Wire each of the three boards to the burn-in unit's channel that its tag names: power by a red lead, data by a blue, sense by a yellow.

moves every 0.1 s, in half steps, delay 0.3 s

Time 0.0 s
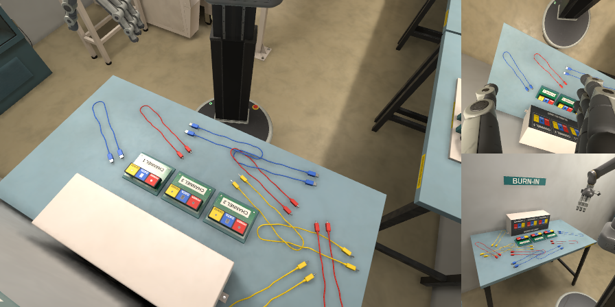C561 R411608414500600500600500490152t500408676i530590678m500590678r470590678e456491488

hold
Ri500503499r500503499
Ri500513494r500513494
Ri500520490r500520490
Ri500528482r500528482
Ri500522485r500522485
Ri500515489r500515489
Ri500508494r500508494
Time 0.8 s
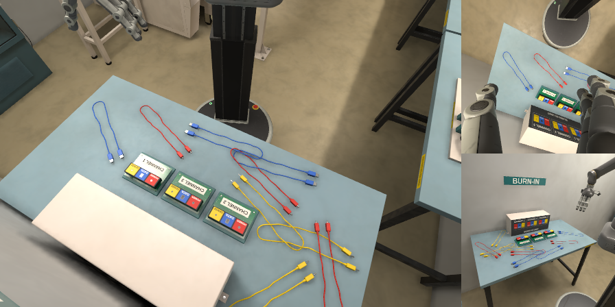C561 R411608414500600500600500490152t500408676i530609669m500590678r470609669e456491489

hold
hold
B500500503
B500500512
B500500524
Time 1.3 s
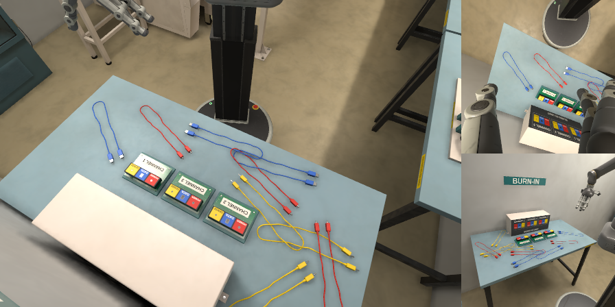C561 R411608414500600500600500490152t500407676i530624658m500590678r470624658e456491489

R502500499 B500500536
R504500498 B500500546
B500500554
B500500562
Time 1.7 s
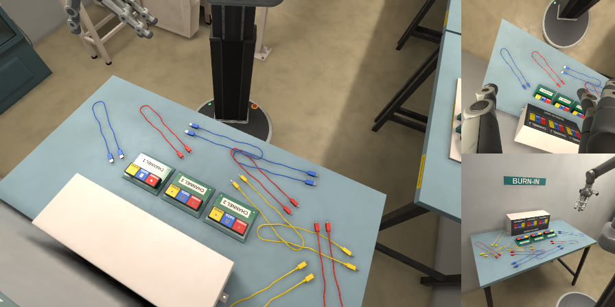C561 R417608408500600500600500497152t500407676i530623658m500590678r470623658e457491485

B500500568
B500500573
R502500500 B500500575
B500500576
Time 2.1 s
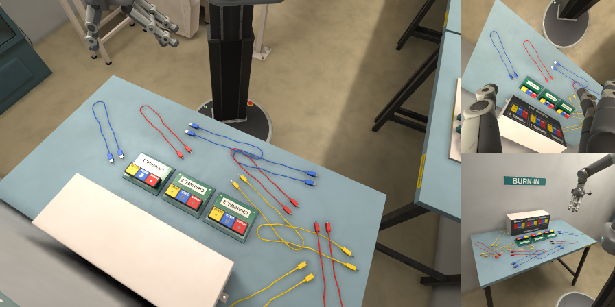C561 R437608394500600500599500516152t500407676i530623658m500590678r470623658e462491477

B500500575
B500500571
B500500566
B500500560
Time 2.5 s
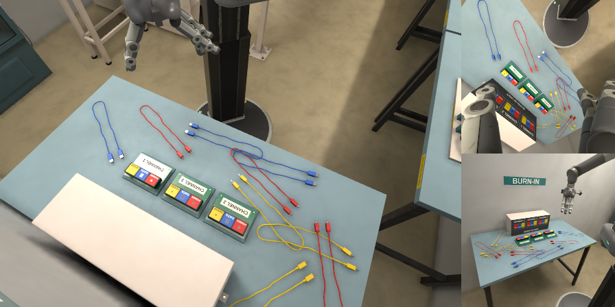C561 R469608381500600500591500541152t500407676i530623658m500590678r470623658e469491469

B500500552
R498498500 B500500543
B500500532
R498500500 B500500521
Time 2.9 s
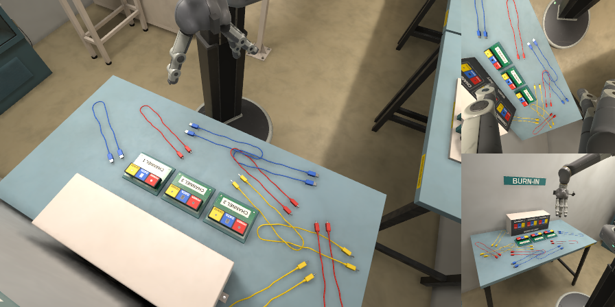C561 R489608377500600500584500555152t500407676i530623658m500590678r470623658e477491463

B500500510
R498500499 B504500502
B514500499
B526500499
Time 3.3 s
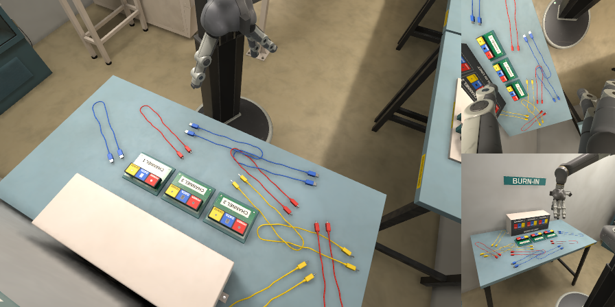C561 R498608376500600500579500561152t500407676i530623658m500590678r470623658e480491461

B536500500
B545500500
B553500501
B559500501
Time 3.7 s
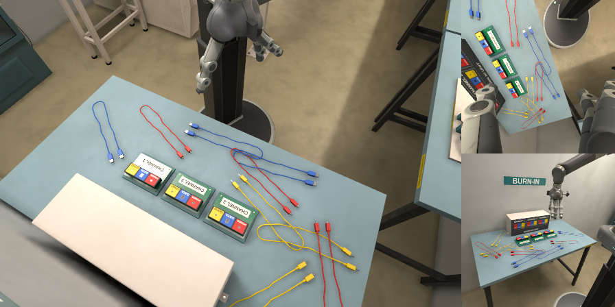C561 R505608366500600500579500561152t500407676i530623658m500590678r470623658e486491453

B562500501
B564500501
B564500501
B561500501
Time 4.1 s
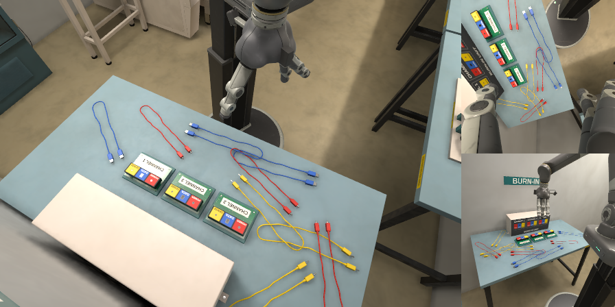C561 R522608345500600500579500561152t500407676i530623658m500590678r470623658e502491433

B557500501
B551500501
B543500501
B533500500
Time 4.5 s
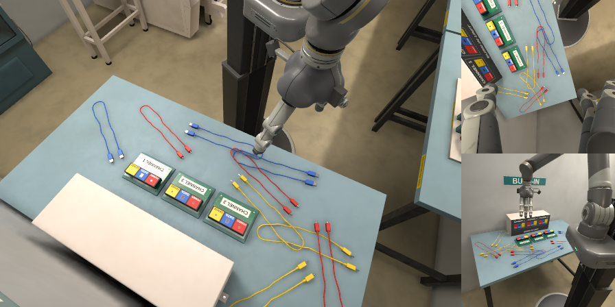C561 R537608326500600500579500561152t500407676i530623658m500590678r470623658e518491411

B522500500
B512500500
B503500498
B499500491
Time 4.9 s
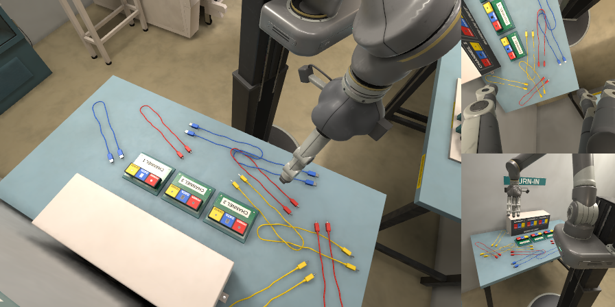C561 R547608313500600500579500561152t500407676i530623658m500590678r470623658e528491399

B499500482
B500500472
R498502500 B500500464
B500500456
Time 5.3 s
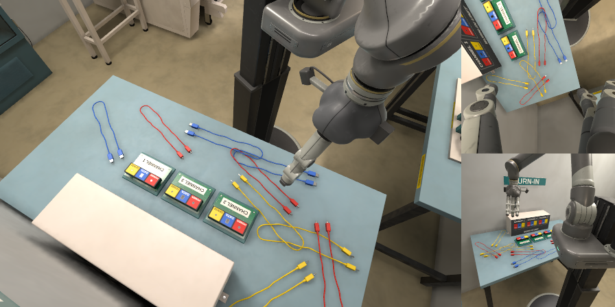C561 R542608314500600500581500558152t500407676i530623658m500590678r470623658e527491399

B500500449
B500500442
B500500437
B500500432
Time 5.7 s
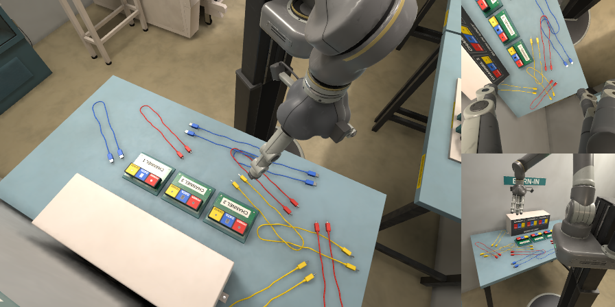C561 R523608317500600500589500546152t500407676i530623658m500590678r470623658e522491403

R498498500 B500500428
B500500424
B500500422
B500500420
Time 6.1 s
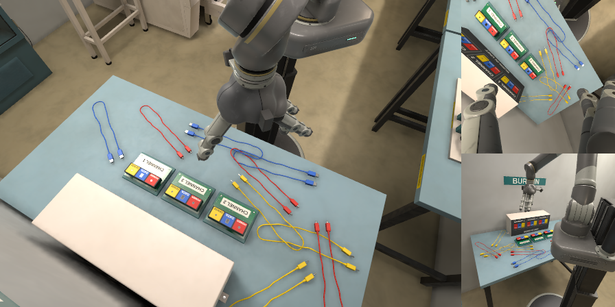C561 R497608325500600500597500526152t500407676i530623658m500590678r470623658e514491410

B500500420
B500500421
B500500422
B500500425
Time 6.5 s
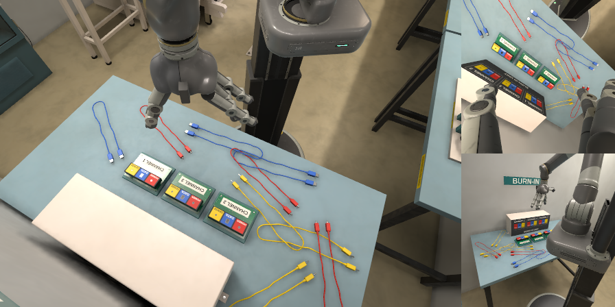C561 R473608340500600500600500505152t500407676i530623658m500590678r470623658e507491420

B500500429
B500500433
B500500438
B500500446
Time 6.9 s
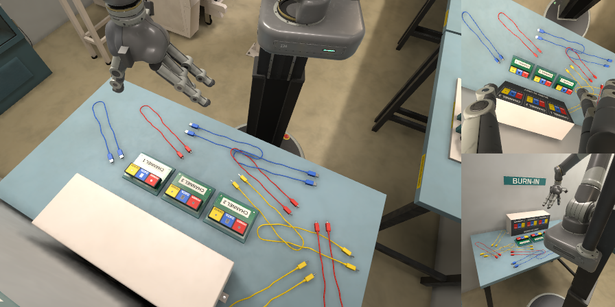C561 R449608363500600500598500479152t500407676i530623658m500590678r470623658e503491430

B500500452
R502500499 B500500460
B500500468
R501500499 B500500476
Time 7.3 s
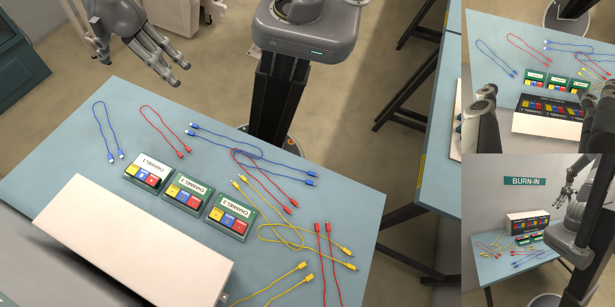C561 R438608379500600500594500465152t500407676i530623658m500590678r470623658e501491439

B500500484
R501500499
hold
hold
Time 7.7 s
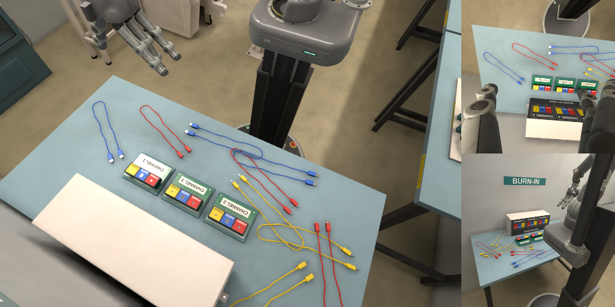C561 R434608388500600500590500457152t500407676i530623658m500590678r470623658e501491443

hold
R500500500
hold
hold
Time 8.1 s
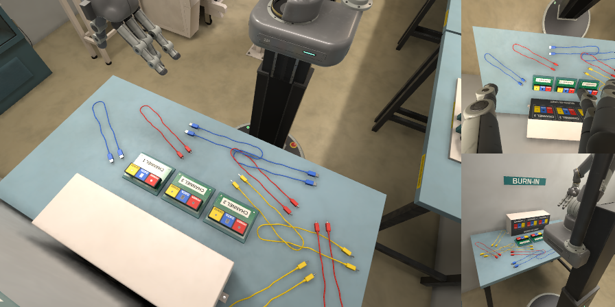C561 R434608388500600500590500457152t500407676i530623658m500590678r470623658e501491443

R500504500
R500514500e500514500
R500530500e503532500
R500544500e500544500
R500550500e496546502
R500550500e494544500
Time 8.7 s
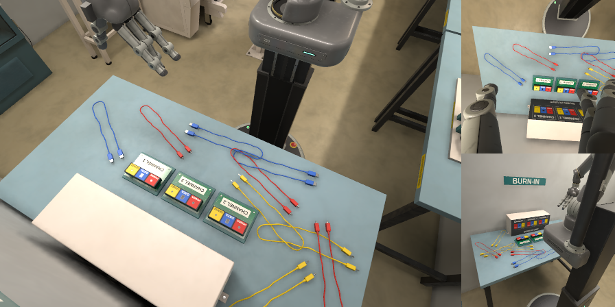C561 R434610388500600500590500457152t500407676i530623658m500590678r470623658e501495443

R500544500e499542499
R501540499e501540499
R503540500e501540501
R500534500e503538500
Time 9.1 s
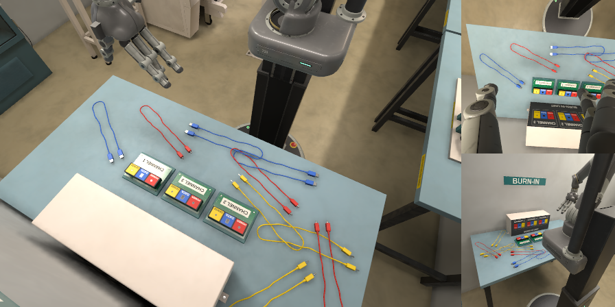C561 R434623388500600500590500457152t500407676i530623658m500590678r470623658e500505443

R499522501e508532500
hold
hold
hold
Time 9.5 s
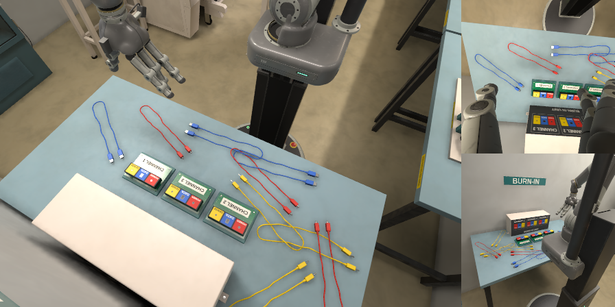C561 R434629388500600500590500457152t500407676i530623658m500590678r470623658e501513443

R500502500
hold
E505503
E525512
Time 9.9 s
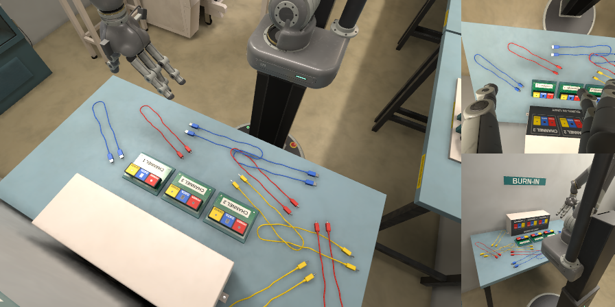C561 R434630388500600500590500457152t500407676i530623658m500590678r470623658e501513443

E550524
E565532
E557529
hold
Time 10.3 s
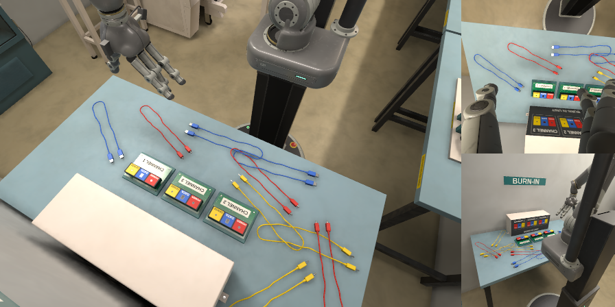C561 R434630388500600500590500457152t500407676i530623658m500590678r470623658e501513443

hold
hold
hold
hold
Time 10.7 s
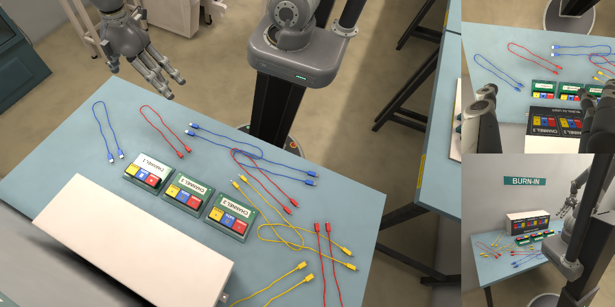C561 R434630388500600500590500457152t500407676i530623658m500590678r470623658e501513443

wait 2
R513494490503508501500t500507500m500493500
R527490479505518504500t500512500m500488500
R540498469510534508500t500511500m500489500
R547510462512550512500t500510499m500490499
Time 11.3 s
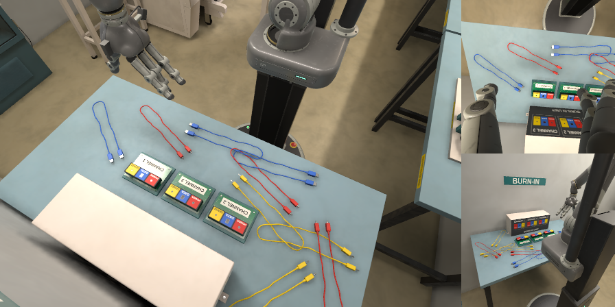C561 R435629387500600501589500455152t500409676i530623658m500589678r470623658e502513442

R553520456510554513500t500508499m500490499
R560526452507552512500t500507500m500489500
R575532443504538507500t500506500m500488500
R586536434504522502500t500507500m500488500
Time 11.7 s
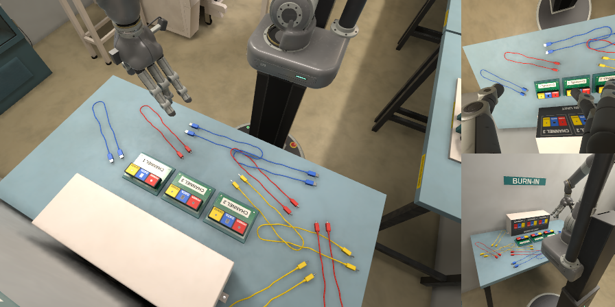C561 R446632378493599510565513425125t500423676i530623658m500572678r470623658e508509432

R588540430502512499500t500507500m500488500e480510468
R590540429499508498500t500508500m500488500e473514467
R593540429498506497500t500508499m500488500
R592540428500504496500t500509499m500488496
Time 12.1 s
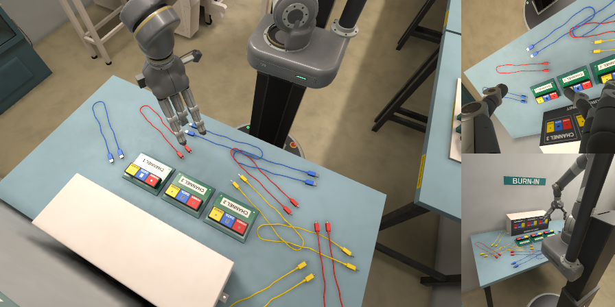C561 R465640363493599514552516416104t500431676i530623658m500558678r470623658e507510423

R592542428500506496500t500509500m500488491
R590540429498508497500t500510500m500487485
R588540430498510497500t500510500m500488486
R590540429497510495500t500510500m500489491e476534433
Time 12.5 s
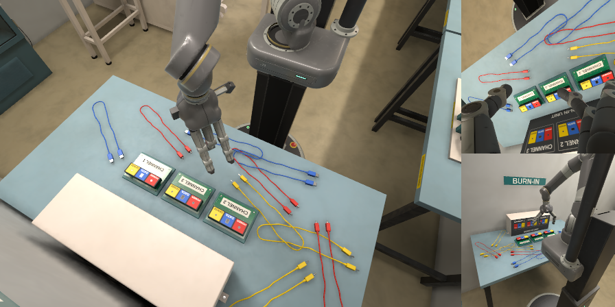C561 R483648349495599515548515414082t500439676i530623658m500544674r470623658e500514412

R590540429497510495500t500511494m500490496e482538432
R588538430496512498500t500512490m500491499e491538428
R591538430496514498500t500512485m500494499
R588538430495518496500t500513486m500495499
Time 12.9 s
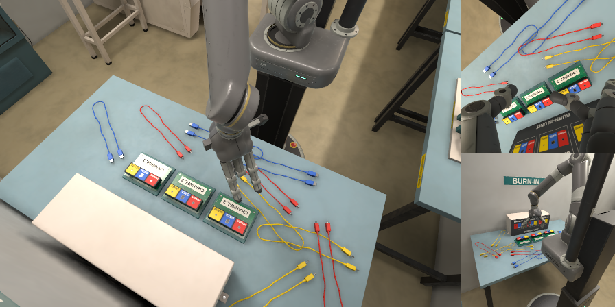C561 R505658331499599514540514410053t500452674i530623658m500528661r470623658e496522396

R583538436495524499500t500510491m500497500
R578534440495532503500t500508496
R569530448493542507500t500506499
R557526456492554510500t500505500
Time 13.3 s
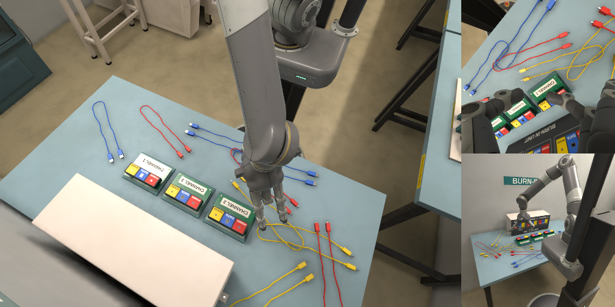C561 R525667317502599512525511404032t500467658i530623658m500523660r470623658e498530378

R546520465491560512500t500507501e548506464
R540518469491560512500t500504499i500500499m500496498r500500499
R532514476490554511500t500503500i500501499m500499500r500501499
R525512483491544508500t500502499i500501499m500495498r500501499
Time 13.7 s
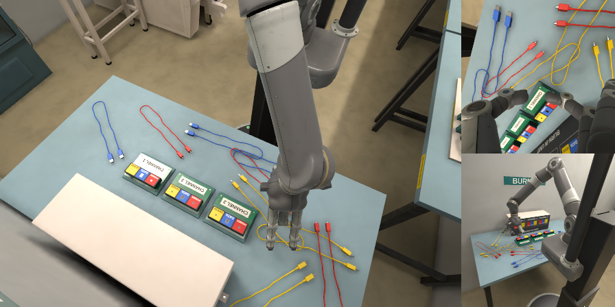C561 R536672308498600508488508401027t500472658i530623658m500522660r470623658e509534367

R516510488493530504500t500505498i500499501m500492496r500499501
R509508492497516502500t500501500i500504496m500502500r500504496
R504506495498506501500m500504502
Ri500504496m500506503
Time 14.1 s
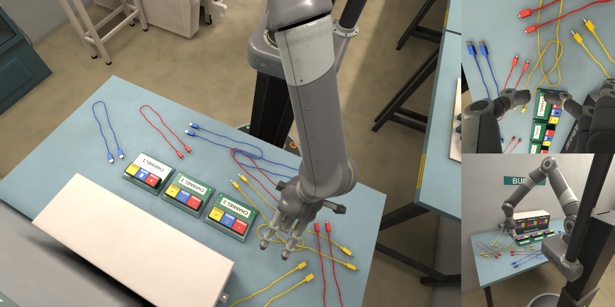C561 R542675303494600504456501410018t500476657i530621660m500517658r470621660e517534362

Ri500505496r500505496
Ri500503497
Ri500504496
Ri500501499r500501499
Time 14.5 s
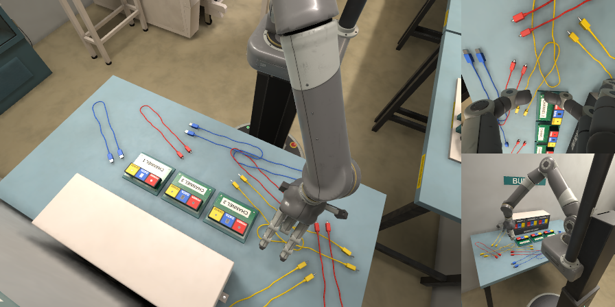C561 R543676303494600503453500412022t500476658i530623659m500521660r470623659e518535361

hold
hold
R487496517499502503500
R473494537499504505500
R458502558499508505500
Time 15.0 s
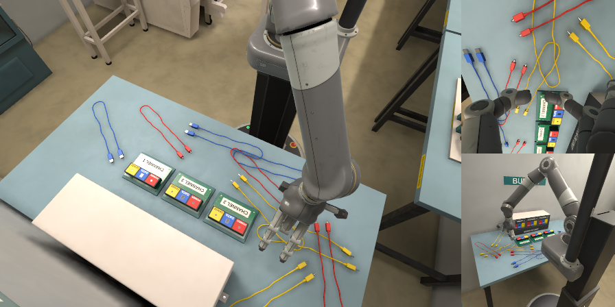C561 R543676303494600503453500412022t500476657i530625657m500521660r470625656e518535361

R444516574500510507500
R436526583503514505500e485484525
R434528584504518502500e474490523
R435530582504520500500
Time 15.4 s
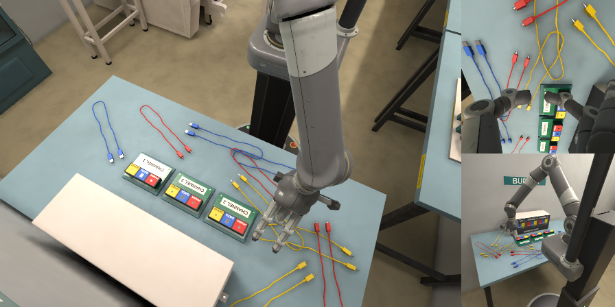C561 R535676312490599503450497414022t500476657i530625657m500521660r470625657e519529367

R440532579503520498500
R452534564501520497500
R465530547500520496500
R481528526501512497500
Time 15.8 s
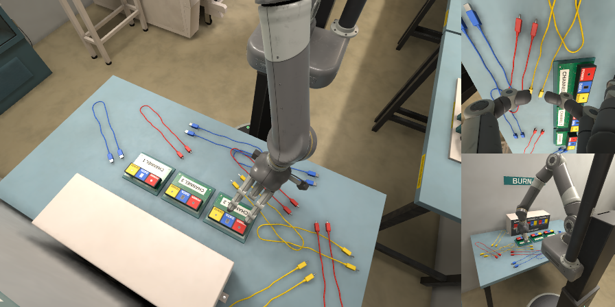C561 R521683331490599507438499421022t500476657i530625657m500521660r470625657e513528372

R492526510500504500500
hold
R502504499500500500500
hold
